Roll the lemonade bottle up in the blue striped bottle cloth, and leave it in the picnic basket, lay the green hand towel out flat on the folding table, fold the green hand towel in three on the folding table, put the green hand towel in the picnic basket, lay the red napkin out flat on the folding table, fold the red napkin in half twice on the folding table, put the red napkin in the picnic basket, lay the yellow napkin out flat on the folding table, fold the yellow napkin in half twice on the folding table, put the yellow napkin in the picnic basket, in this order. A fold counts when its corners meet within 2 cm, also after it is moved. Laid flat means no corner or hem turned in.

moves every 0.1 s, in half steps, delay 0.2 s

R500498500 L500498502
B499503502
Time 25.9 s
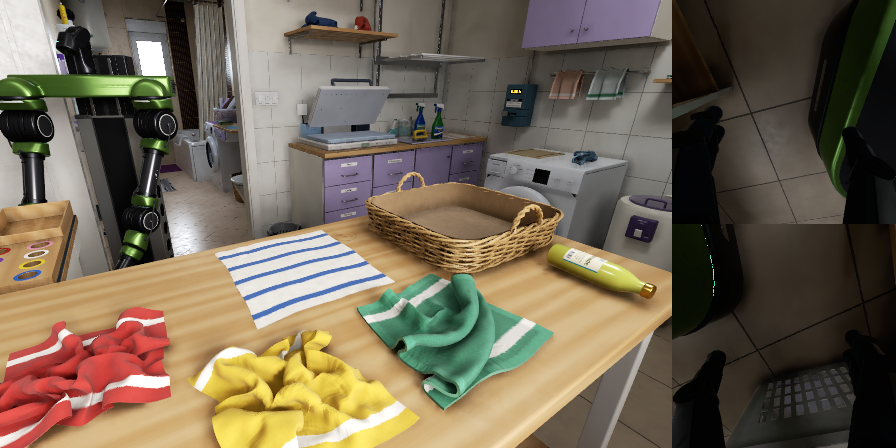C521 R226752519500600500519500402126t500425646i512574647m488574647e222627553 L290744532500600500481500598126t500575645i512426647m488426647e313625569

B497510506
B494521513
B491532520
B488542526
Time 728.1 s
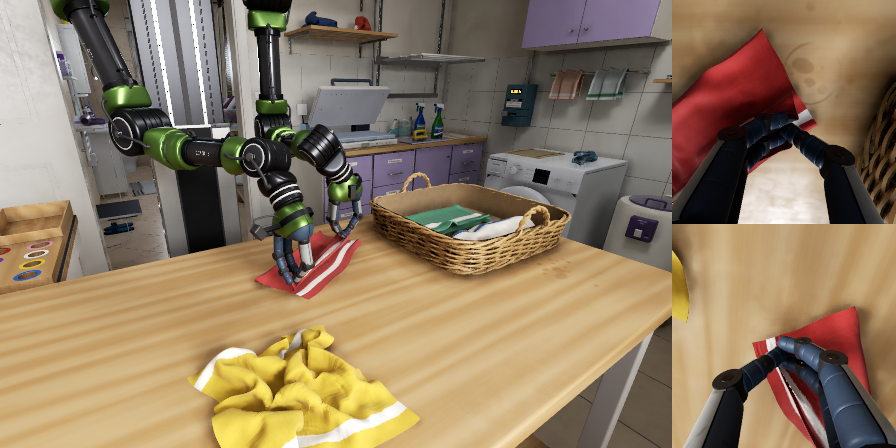C521 R483592403499600501427499568000t500495644i512502647m488502646e394528453 L509592460500600500590500544000t500505645i512496647m488496646e454535529

R502508500500504502500 L504508501
R500508502 L500508502
R496506503 L498508500
R494508503 L496508499
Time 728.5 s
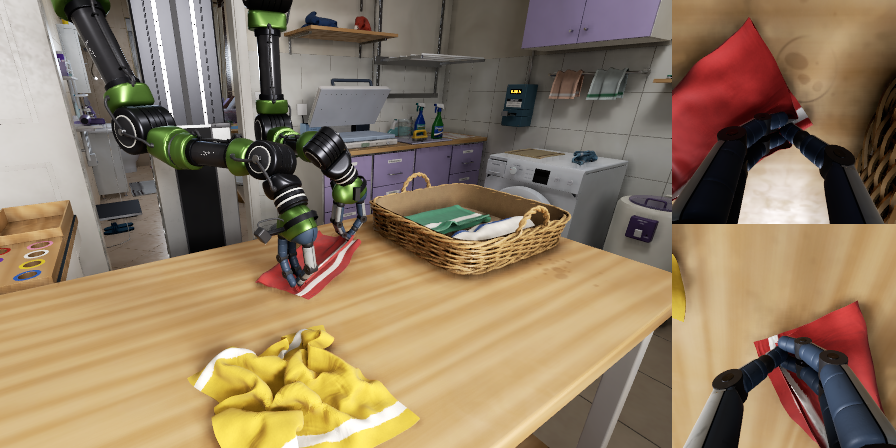C521 R485594403498600502428498570000t500495644i512502647m488502646e396527453 L512593460498600500590502544000t500505645i512496647m488496646e454535528

R493508505 L493508497
R493510505 L491508497500500502500
R493506505 L492506499
hold
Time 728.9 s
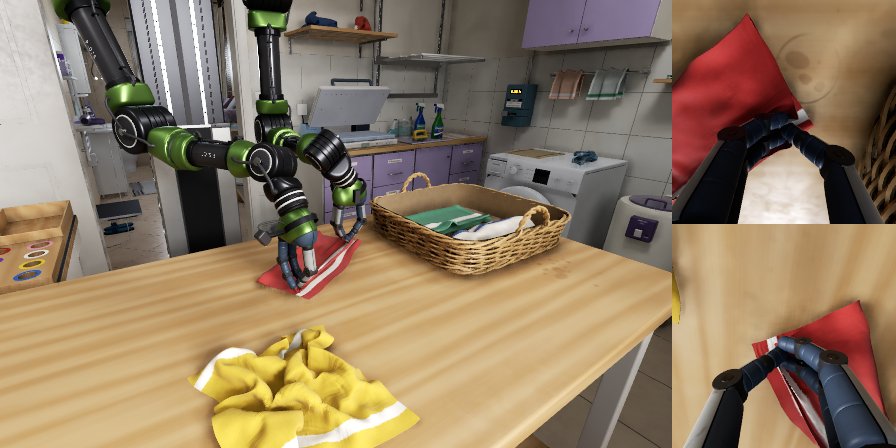C521 R485595404498600502429497570000t500495644i512502647m488502646e396527453 L511595460499600499590502544000t500505645i512496647m488496646e454535528

hold
hold
hold
L498498500
hold
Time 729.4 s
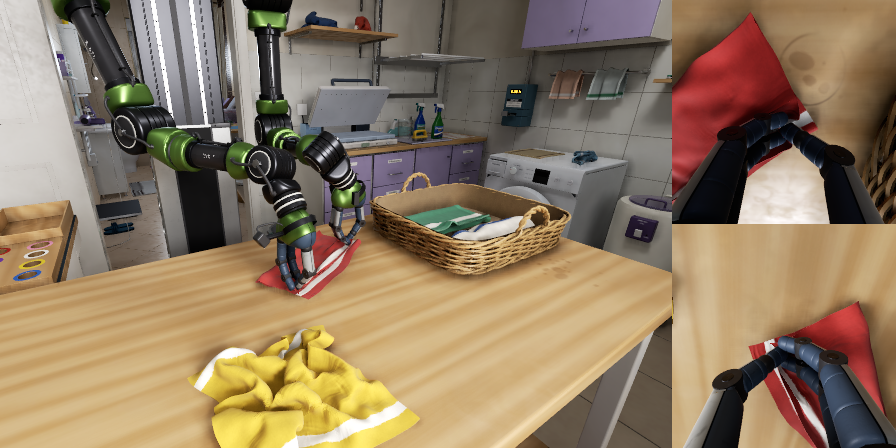C521 R484596404498600502429497570000t500495644i512502647m488502646e395527453 L511596459497600500590502544000t500505645i512496647m488496646e455535528

R498500500 L498500500
R498502502 L496502501
R496504503
R496504503 L496504501
R496504503 L496504501
R496504503 L496504501
R496506503 L496504499
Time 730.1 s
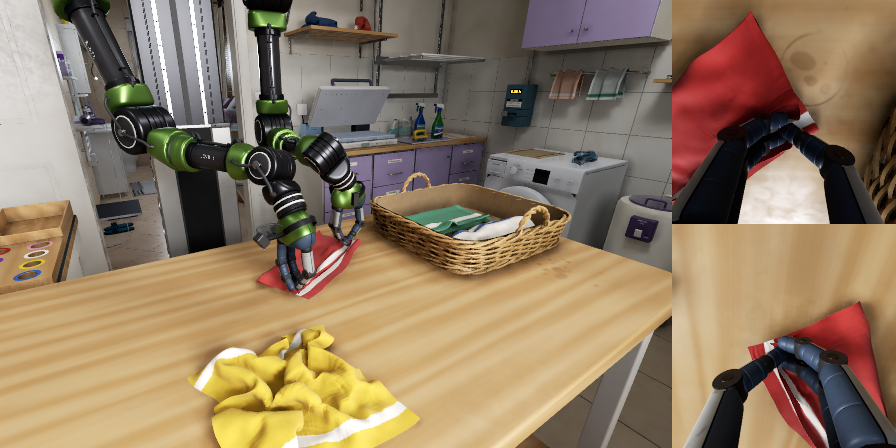C521 R484597404498600502429497570000t500495644i512502647m488502646e395527453 L510597459498600500590502544000t500505645i512496647m488496646e455535528

R498498500 L498498500
hold
hold
hold
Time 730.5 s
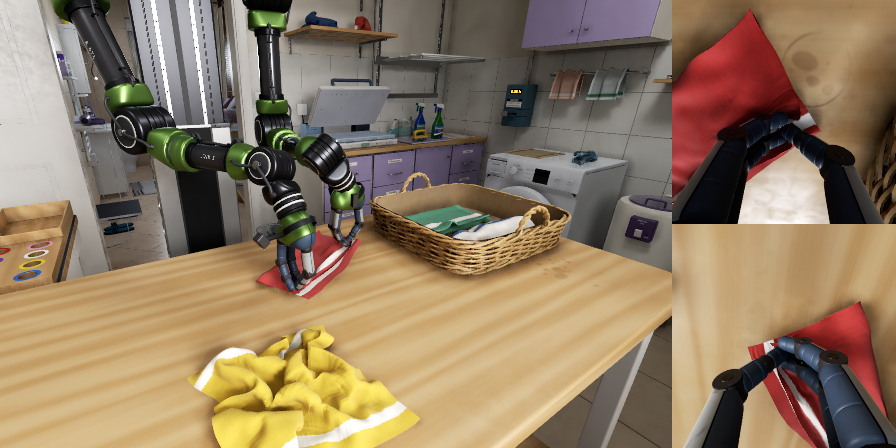C521 R484597404498600502429498570000t500495644i512502647m488502646e395527453 L510597459498600500590502544000t500505645i512496647m488496646e455535528

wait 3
R498502502 L498500500
L498502500
hold
R496502501 L498504500
hold
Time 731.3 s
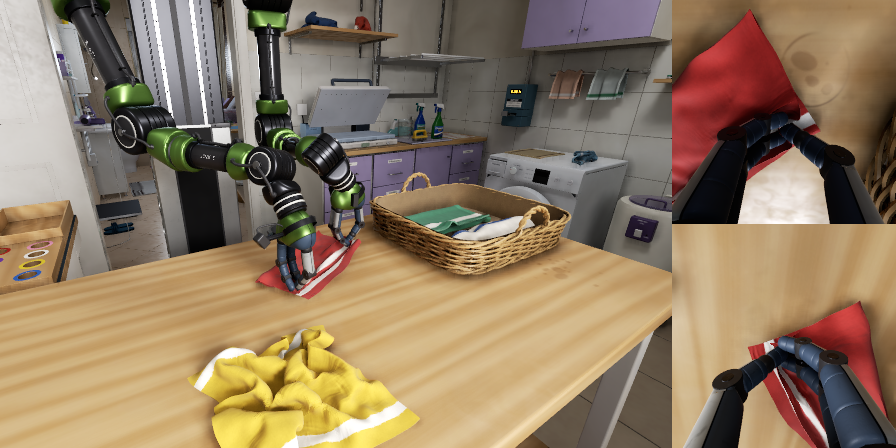C521 R484597404498600502429497570000t500495644i512502647m488502646e395527453 L510597459497600500590502544000t500505645i512496647m488496646e455535528

L498504500
hold
R498504502 L498502502
Lt500472482
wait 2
R498502500t500525484i500479487m500480488 L500502502t500474483i500522488m500520489
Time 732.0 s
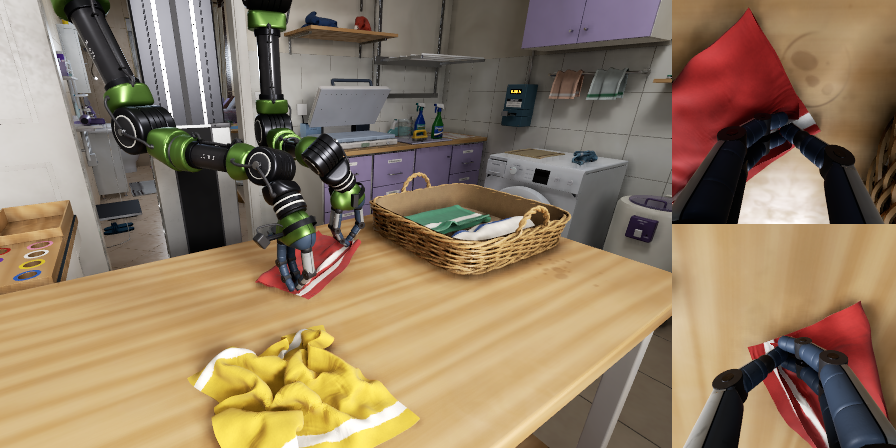C521 R484597404498600501429498570000t500495644i512502647m488502646e395527453 L510597459498600500590502544000t500505645i512496646m488496646e455535527

Rt500512492i500491493m500492494 L502502502t500487492i500510494m500509495
R502502498t500493499i500509499m500509499 L505502503t500507499i500493499m500492499
R503502495t500483501i500516500m500517500 L507502503t500516501i500484500m500484501
Rt500481503i500518501m500519501 L507502503t500518502i500483501m500482501
R503500495 L507500503t500518502i500484501m500484501
R502500498t500491502i500506501m500506501 L505502505t500514502i500488501m500488501
